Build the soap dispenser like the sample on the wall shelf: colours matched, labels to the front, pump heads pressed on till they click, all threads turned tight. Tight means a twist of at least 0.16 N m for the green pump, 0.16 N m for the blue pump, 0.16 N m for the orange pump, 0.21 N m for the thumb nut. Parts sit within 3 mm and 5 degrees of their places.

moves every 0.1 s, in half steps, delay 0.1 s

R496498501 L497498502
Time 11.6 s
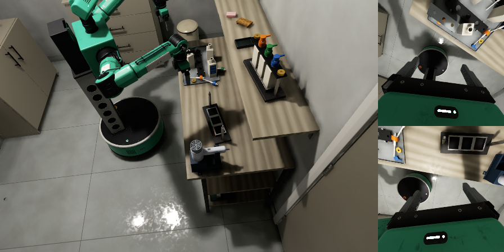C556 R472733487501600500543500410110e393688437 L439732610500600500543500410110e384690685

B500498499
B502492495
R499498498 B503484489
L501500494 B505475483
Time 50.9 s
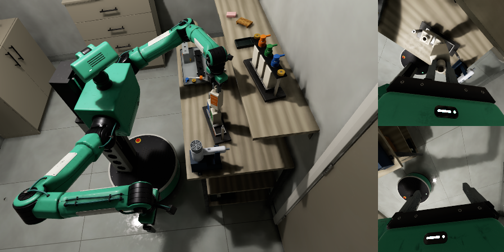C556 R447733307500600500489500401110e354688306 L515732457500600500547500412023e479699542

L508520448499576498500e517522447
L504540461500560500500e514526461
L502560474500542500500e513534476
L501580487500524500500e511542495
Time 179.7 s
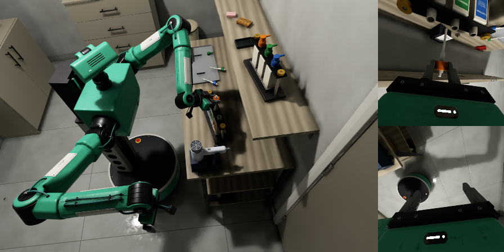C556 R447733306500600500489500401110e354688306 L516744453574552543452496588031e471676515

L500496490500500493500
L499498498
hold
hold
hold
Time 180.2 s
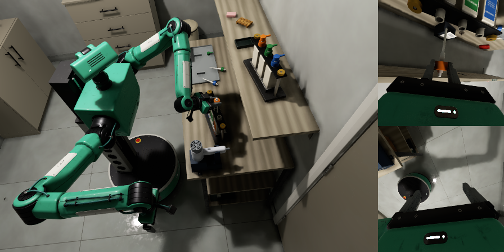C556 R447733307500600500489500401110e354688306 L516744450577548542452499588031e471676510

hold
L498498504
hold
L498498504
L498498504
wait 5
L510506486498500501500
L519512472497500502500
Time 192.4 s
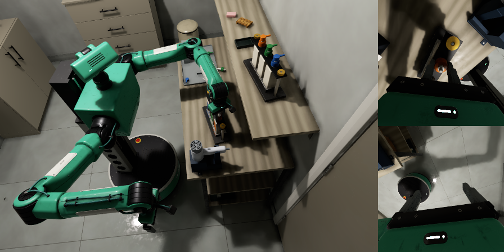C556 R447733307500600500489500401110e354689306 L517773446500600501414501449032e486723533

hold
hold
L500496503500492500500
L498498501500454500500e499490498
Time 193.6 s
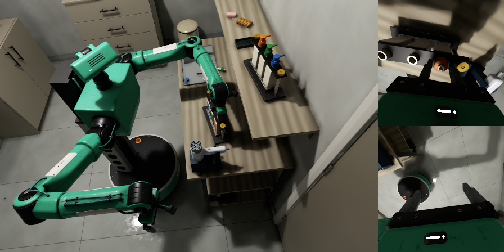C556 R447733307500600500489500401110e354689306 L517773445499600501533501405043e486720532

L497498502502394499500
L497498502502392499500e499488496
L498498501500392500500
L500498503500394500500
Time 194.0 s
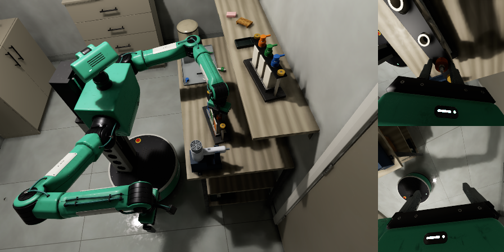C556 R447733307500600500489500401110e354688306 L517773445499600501592501461043e486718533

L500498503502394499500
L498498501502392499500
L497498502500392500500
L497498502500392500500e497486500
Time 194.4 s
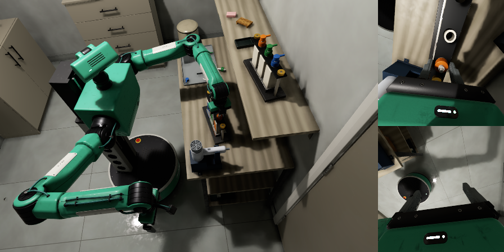C556 R447733307500600500489500401110e354688306 L517773445499600501595501530043e486716532

L500498503502394499500
L498498501502392499500
L498498501500392500500
L498498504500392500500
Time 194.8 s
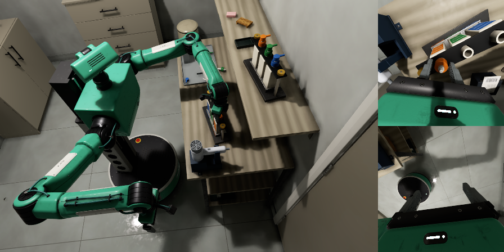C556 R447733307500600500489500401110e354689306 L517773445499600500533500594043e485713532

L498498504502392499500
L498498501502394499500
L498498501502392499500
L500498503500394500500
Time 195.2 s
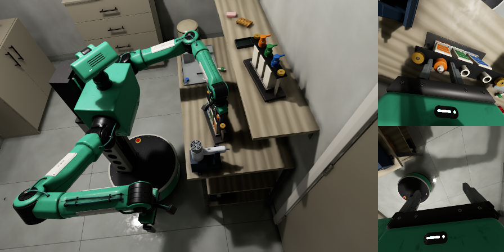C556 R447733307500600500489500401110e354689306 L517773445500600500453500588043e485711532

L498498504500392500500e497482492
L498498504500392500500
L498498501500400500500
L498498501500438500500
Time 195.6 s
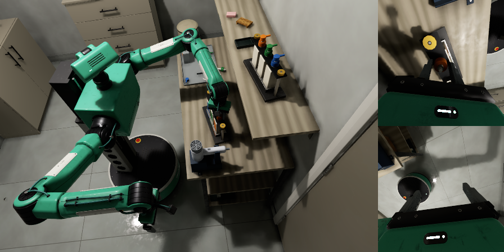C556 R447733307500600500489500401110e354689306 L517773446500600500403500526043e484707532

hold
hold
L497498502500500500486
hold
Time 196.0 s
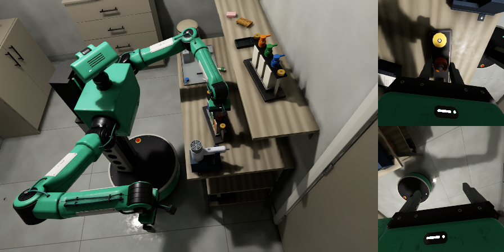C556 R447733307500600500489500401110e354689306 L517773446500600500400500498043e483706531

hold
hold
L498500501500508500500
L498500501500546500500
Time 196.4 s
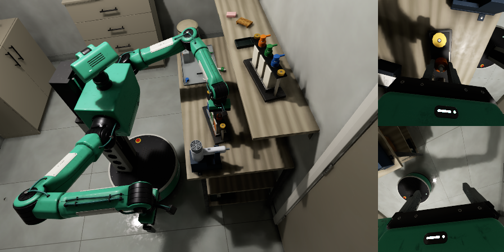C556 R447733307500600500489500401110e354689306 L517773446500600500400500498032e483706531

L498500501500586500500
L498500501498604501500
L498500501498608501500
L497500502497608500500
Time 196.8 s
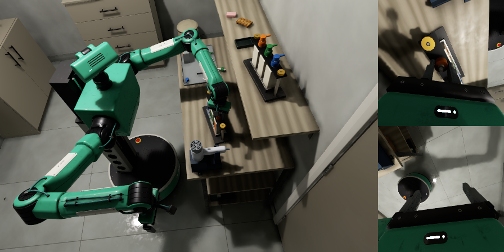C556 R447733307500600500489500401110e354689306 L517773445500600501414499550032e484708532

L497500502497608500500e503510500
L497500502498608501500
L498500501498608501500
L498500501498610501500
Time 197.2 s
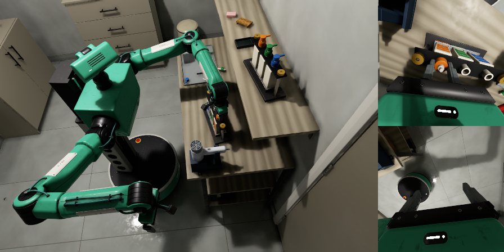C556 R447733307500600500489500401110e354688306 L517773446500600500477500597032e485711532

L497500502497610500500
L496500501497610500500
L496500501498608501500
L497500500497608502500
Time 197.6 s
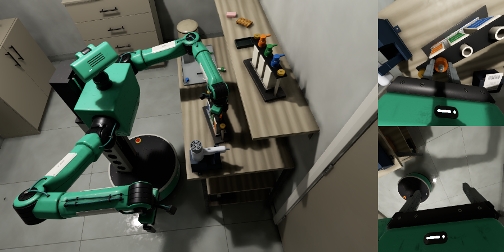C556 R447733307500600500489500401110e354689306 L517773446500600501557499582032e485714532

L498500501497608502500
L497500502497608502500e502508499
L497500502498608501500
L496500501498610501500
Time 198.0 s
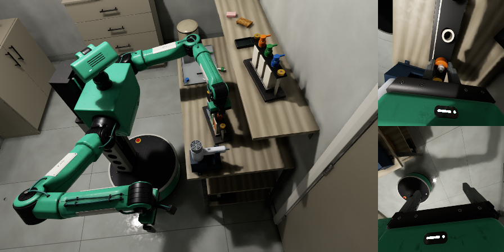C556 R447733307500600500489500401110e354688306 L518773446500600500599500515032e486717533

L497500502500610503500
L497500502500608503500
L497500502498606501500
L497500502498608501500
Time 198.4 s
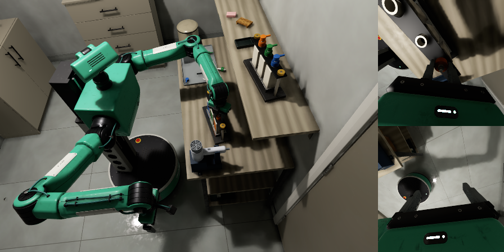C556 R447733307500600500489500401110e354688306 L517774445500600500578500437032e486719533

L497500502498608501500
L497500502500606500500e501500494
L498500501500606500500
L498500501498608501500
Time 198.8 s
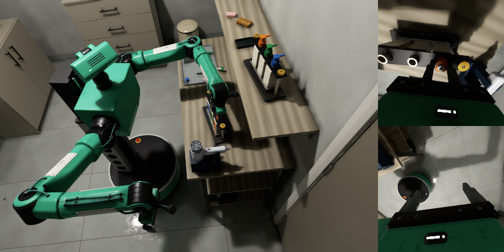C556 R447733307500600500489500401110e354688306 L517774446500600500507501400032e486720533

L498500501498610501500
L498500501498608501500
L497500500498600501500
L497498500497564500500
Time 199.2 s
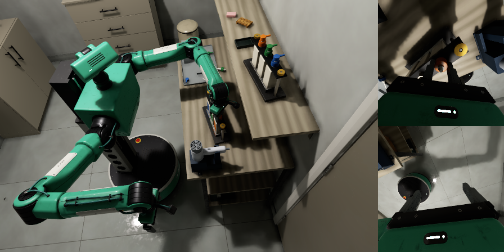C556 R447733307500600500489500401110e354689306 L517774446500600501440501420032e486722532

hold
L496498501498504501500
hold
hold
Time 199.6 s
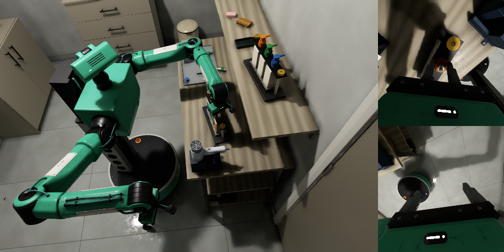C556 R447733307500600500489500401110e354689306 L517774446500600501414501449032e486723533

L498498501498498501511
hold
hold
hold
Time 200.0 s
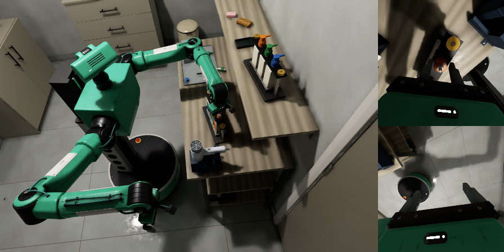C556 R447733307500600500489500401110e354689306 L517774445500600501414501449043e486723533

L497498502500494500500
L497498502500458500500
L498498501500420500500
L500498503500406500500
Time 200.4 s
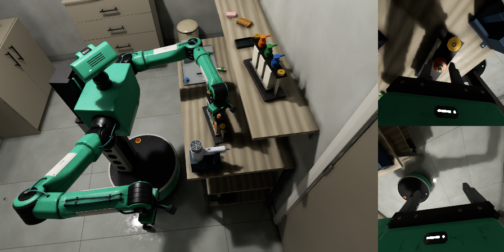C556 R447733307500600500489500401110e354688306 L517774445500600501422500437043e486723533

L500498503500404500500e499488498
L500498503500402500500
L497498502500402500500
L497500502500402500500
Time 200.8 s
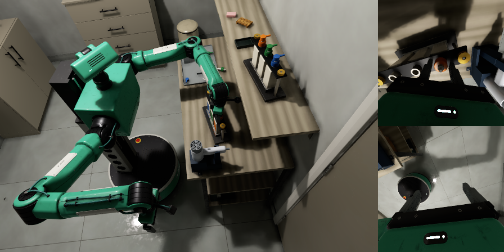C556 R447733307500600500489500401110e354689306 L517774446499600500484500401043e486721533

L500498503502404499500
L500498503502402499500
L498498501500402500500
L497498502500404500500
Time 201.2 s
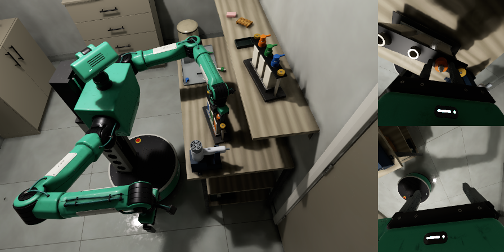C556 R447733307500600500489500401110e354689306 L517774446500600501556501417043e486720533

L497498502500402500500
L498498501500400500500
L500498503500410500500
L500498503500446500500
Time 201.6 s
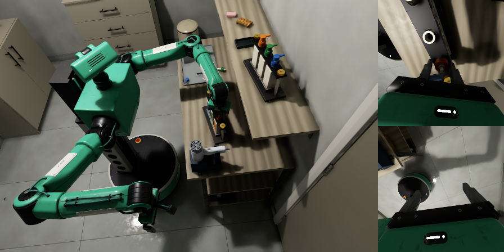C556 R447733307500600500489500401110e354689306 L517774445499600500597501477043e486719533

L497498502500482500500
hold
L498498501500500500495
hold
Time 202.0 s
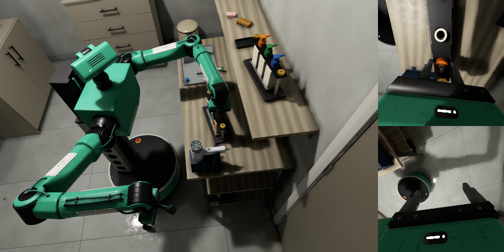C556 R447733307500600500489500401110e354689306 L517774445499600500600501502043e486718533

L500500503500500500495
hold
L497498502499500498495
L497498502
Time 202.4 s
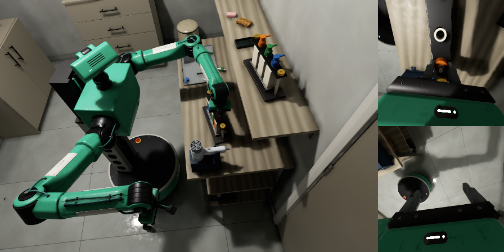C556 R447733307500600500489500401110e354689306 L517774445499600500600501502033e486718533

L497498502500506500495
L498498501500538500500
L498498501500572500500e501502494
L498498501500586500500
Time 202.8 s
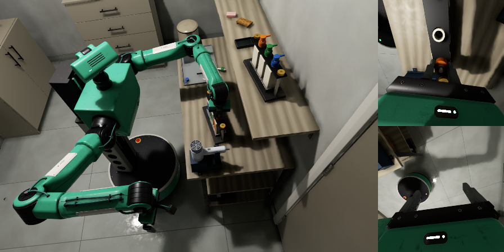C556 R447733307500600500489500401110e354689306 L517774445499600500599501490032e486719533

L497498502497590500500
L497498502497590500500
L500498503498588501500
L498498501498590501500
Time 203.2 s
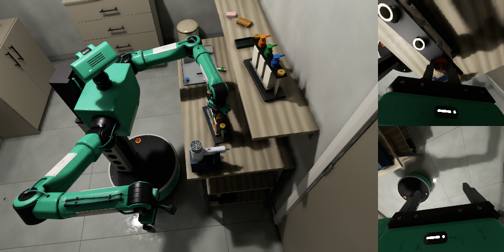C556 R447733307500600500489500401110e354689306 L517774446500600500572500431032e486720533

L498498501498590501500
L497498502499590498500e500500497
L497498502500588500500
L497498502500554500500
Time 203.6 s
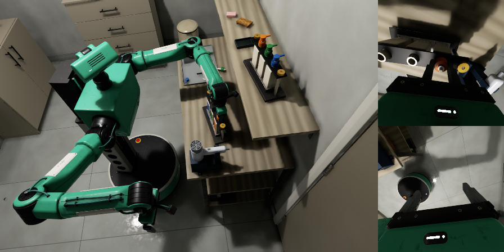C556 R447733307500600500489500401110e354689306 L517774446500600500513500401033e486721533

L498498501500520500500
hold
hold
L498498501500502500511
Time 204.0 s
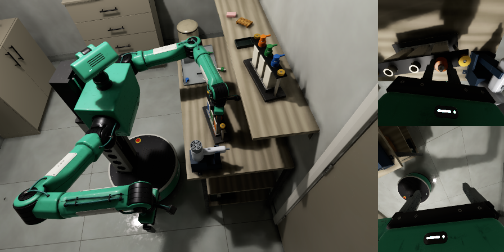C556 R447733307500600500489500401110e354689306 L517774446499600501490500401032e486721533

hold
hold
hold
hold
hold
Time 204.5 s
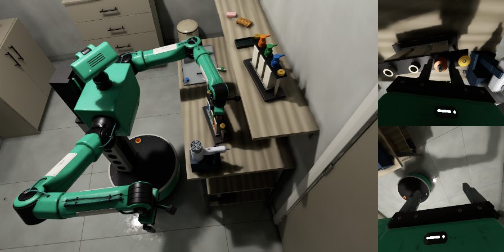C556 R447733307500600500489500401110e354689306 L517774445499600501489501401043e486721533

L500480503
L498456501497498500500
L493424497488486494500
L488404496479474490500
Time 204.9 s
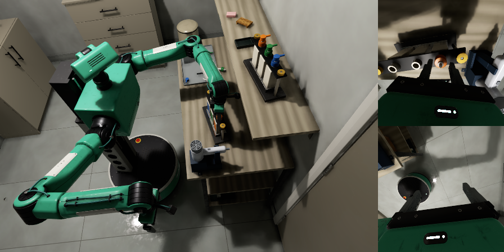C556 R447733307500600500489500401110e354689306 L517768445500600499491499400043e486719533

L482400503472466491500
L483414514472464491500
L488444542481466494500
L492478572491468501500
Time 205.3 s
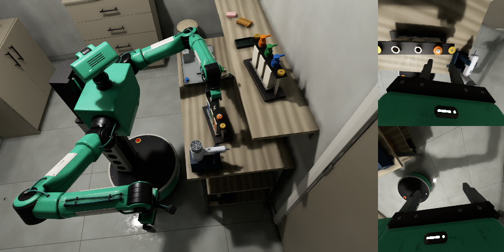C556 R447733307500600500489500401110e354689306 L514748447511598481515479403043e483712543

L493508595501472504500
L493526609506476505500e468508581
L494532614509476506500
L494532617509476506500
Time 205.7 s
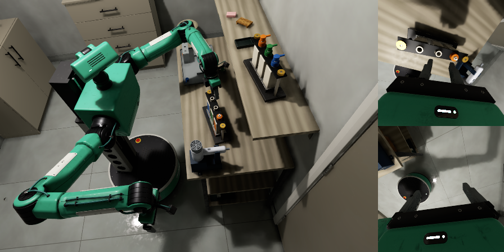C556 R447733307500600500489500401110e354689306 L513751468512598484536481409043e477713560

L494532614509476506500
L494534617509472506500
L490538615509468506500
L485542608510464508500e454514559
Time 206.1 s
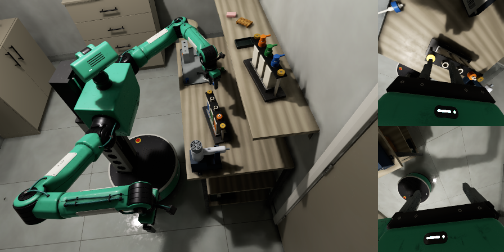C556 R447733307500600500489500401110e354689306 L512758493510599493554488417043e467717578

L481548606511456509500e455514554
L479552603511448509500e456516548
L474560599514442510500
L470564597517436510500
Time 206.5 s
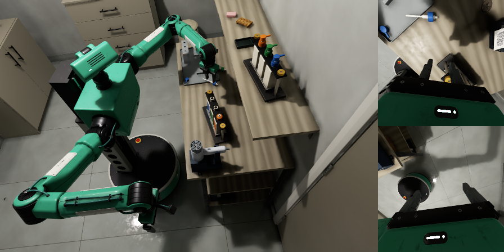C556 R447733307500600500489500401110e354688306 L509768514505600502577497437043e457721591

L466566592518432509500
L464568591520428508500
L467568586522426504500
L477564579524426503500
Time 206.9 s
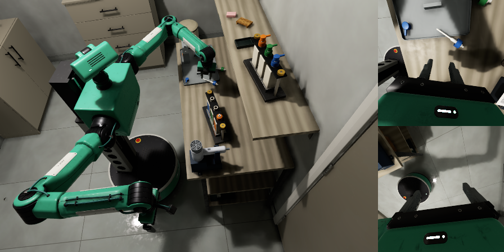C556 R447733307500600500489500401110e354689306 L501785537492598517599509491043e448726599

L496554557527428503500
L520546535531426503500e540506470
L551532506533426502500
L572520484537426501500
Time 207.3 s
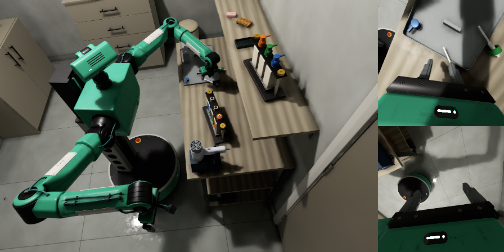C556 R447733307500600499489499401110e354689306 L503797548477593528588507548043e449730598

Re502500499 L575512472536434499500e595498405
L570508471532444500500e584476400
L553502478523462498500e562472418
L532498487515478497500e535486449
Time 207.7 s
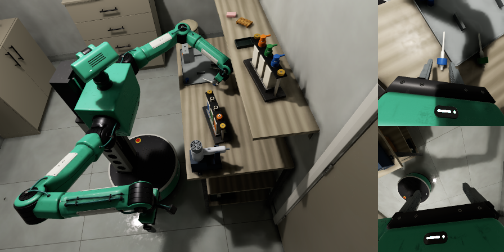C556 R448733307500600499489500401110e355689306 L519800542461585536556491582043e468728579

L514498495508490497500
hold
hold
hold
hold
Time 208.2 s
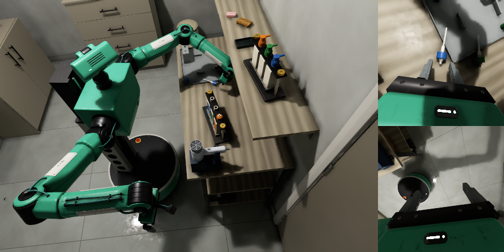C556 R447733307500600500489500401110e354689306 L522800540459583538550486585043e472726572

hold
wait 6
L495512506500502500500
L489524512
L488528514500502500500
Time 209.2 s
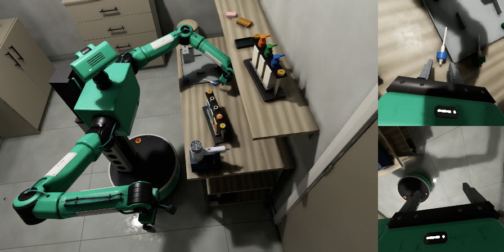C556 R447733307500600500489500401110e354689306 L521802541459583538551486585043e472727572

L488522514
L486520512
L488518511
L490518510
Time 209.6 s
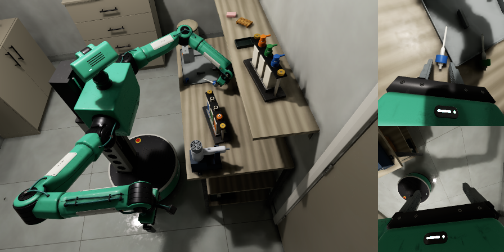C556 R447733307500600500489500401110e354689306 L518807544460583538552486584043e471729575

L490518510
L493512507
hold
hold
